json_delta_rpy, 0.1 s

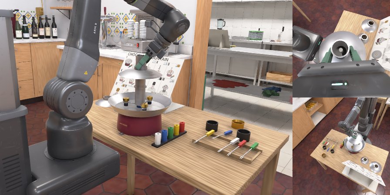R 427 32 1036, -28 57 -78, 90 44 0, 52. Base. Camera -366 -697 1219, 72 63 -29, 67 -75 3

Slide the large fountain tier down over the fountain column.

{"arm": {"position": {"x": 0.0, "y": 0.0, "z": -15.0}, "grip": 0.38}}
